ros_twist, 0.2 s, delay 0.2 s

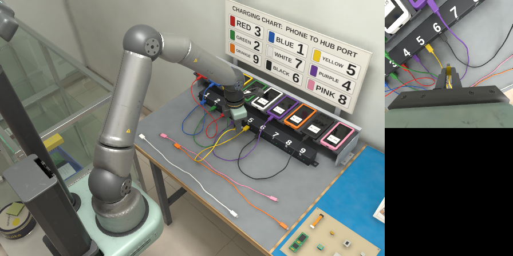R 553 -19 926, 7 -5 -100, -50 -87 0, 11. Base. Camera -172 -628 1879, 45 54 -71, 72 -69 -7

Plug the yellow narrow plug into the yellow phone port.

twist: {linear: {x: 0.131, y: 0.245, z: 0.001}, angular: {x: 0.03, y: 0.01, z: 0.83}}
gripper: {position: 0.000}
cmd_vel: {linear: {x: 0.000, y: 0.000}, angular: {z: 0.00}}
